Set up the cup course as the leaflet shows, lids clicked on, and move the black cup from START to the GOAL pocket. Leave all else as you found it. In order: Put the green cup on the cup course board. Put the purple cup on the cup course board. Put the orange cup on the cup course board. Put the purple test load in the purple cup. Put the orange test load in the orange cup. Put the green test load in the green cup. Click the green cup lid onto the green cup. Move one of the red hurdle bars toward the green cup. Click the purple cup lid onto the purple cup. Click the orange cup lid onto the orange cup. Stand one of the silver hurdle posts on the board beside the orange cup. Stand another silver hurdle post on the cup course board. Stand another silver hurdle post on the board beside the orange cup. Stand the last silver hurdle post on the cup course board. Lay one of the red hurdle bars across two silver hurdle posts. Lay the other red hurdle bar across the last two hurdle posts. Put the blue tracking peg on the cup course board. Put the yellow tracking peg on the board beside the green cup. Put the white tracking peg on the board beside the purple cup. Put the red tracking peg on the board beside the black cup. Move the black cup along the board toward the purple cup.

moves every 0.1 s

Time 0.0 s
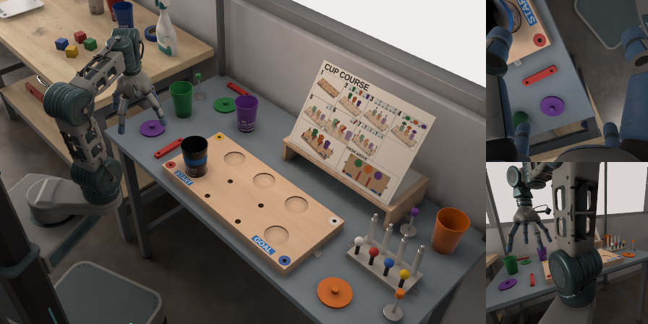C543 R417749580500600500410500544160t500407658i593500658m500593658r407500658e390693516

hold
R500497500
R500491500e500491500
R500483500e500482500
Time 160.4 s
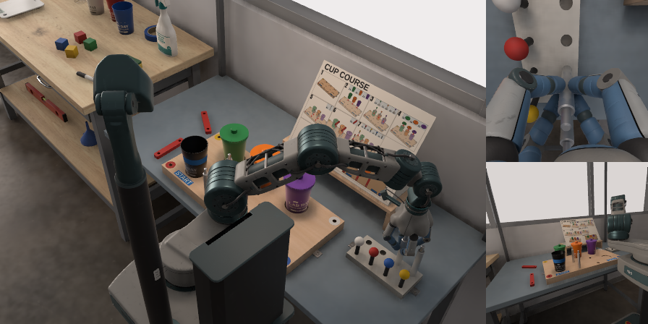C543 R614789478500600500600500495012t500484656i515500655m500516655r484500655e546702482

Rm500483491r517500491
hold
R500497499
R500488499
R499476500
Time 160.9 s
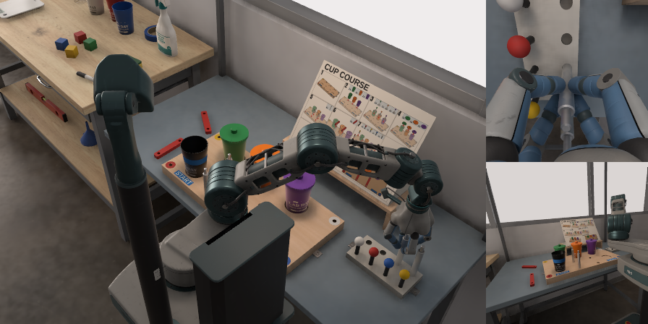C543 R614785478500600500600500495012t500484656i515500655m500516655r484500655e545701482

R494463501500501500500
R487456503500503500500
R476457505500505500500
R465463508500507500500
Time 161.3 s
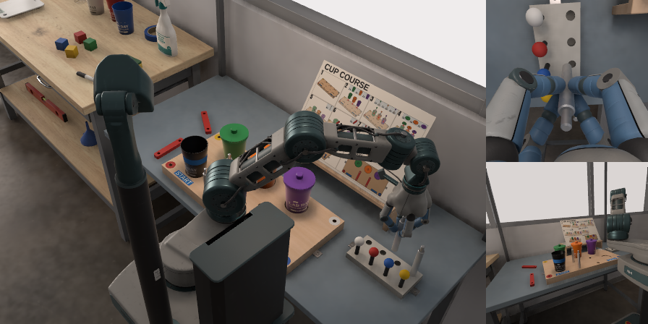C543 R607768479501600500599499489012t500484656i515500655m500516655r484500655e537693484

R455473511500509501500
R450481514500510501500
R448488516500511501500
R447492517500511501500
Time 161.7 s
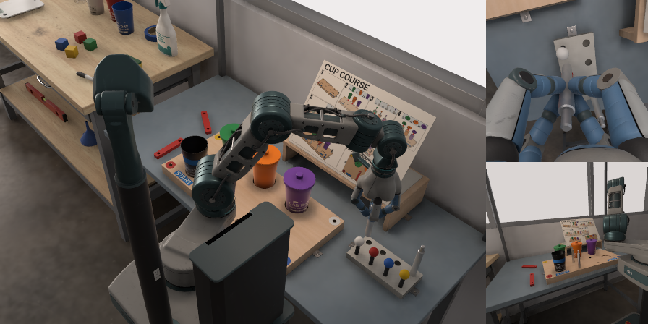C543 R587761486501600500597499475012t500484656i515500655m500516655r484500655e518683489

R447496519500511501500
R448498521500511501500
R448501523500511501500
R449502524499511501500
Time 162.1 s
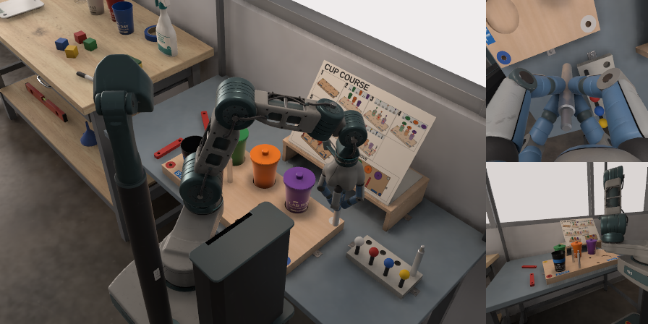C543 R565761495501600500591499459012t500484656i515500655m500516655r484500655e497677494

R450502525499511501500
R451502527500511501500
R453503529500511501500
R454504530500510501500
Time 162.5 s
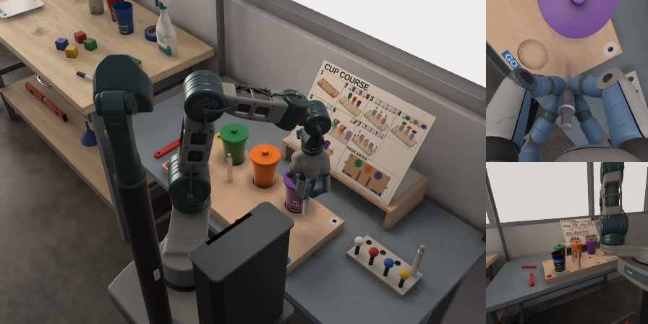C543 R544762507501600500584499445012t500484656i515500655m500516655r484500655e478674497

R455505531500510501500
R456507532500511500500
R457510534500511500500
R459514534501510501500
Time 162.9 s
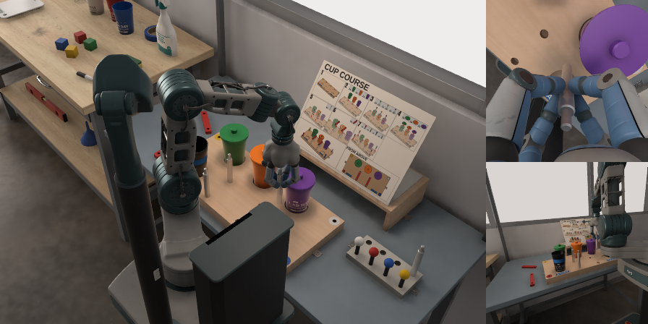C543 R526766521501600499574499433012t500484656i515500655m500516655r484500655e464673497

R464519531501509501500
R471524527500508500500
R482524518500505500500
R491520509
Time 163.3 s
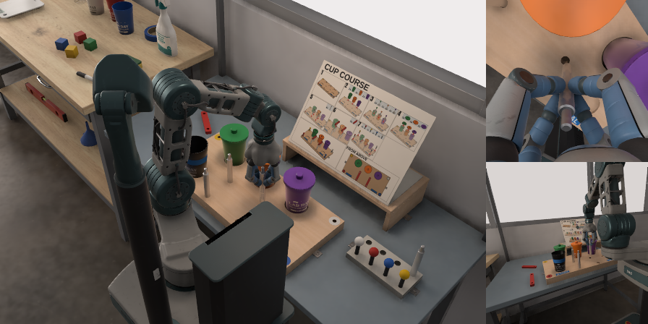C543 R516775531500600499567499426012t500484656i515500655m500516655r484500655e462673499

R497511503
hold
hold
hold
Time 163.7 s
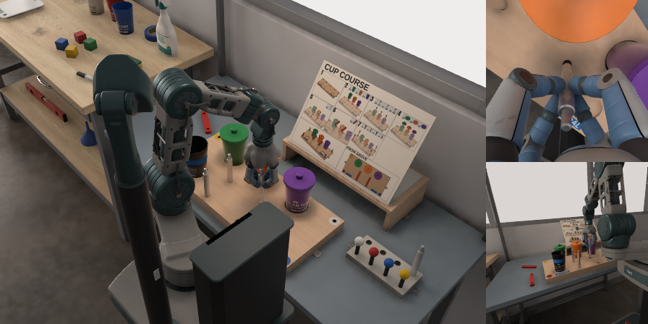C543 R515777532500600500567500426012t500484656i515500655m500516655r484500655e463674500

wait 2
R500500500
R500502500
R500505500
R500506501
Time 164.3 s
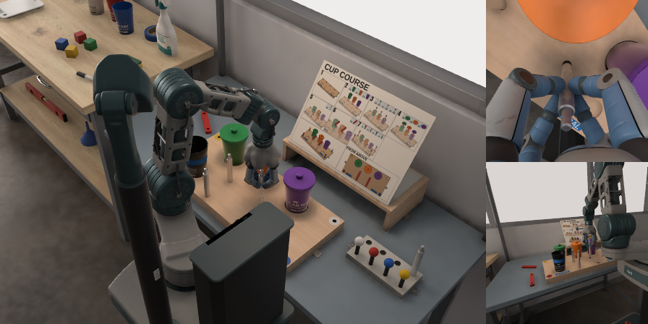C543 R515778532500600500567500426012t500484656i515500655m500516655r484500655e463674500

R500506501
R500505500
R500505500
R500505500
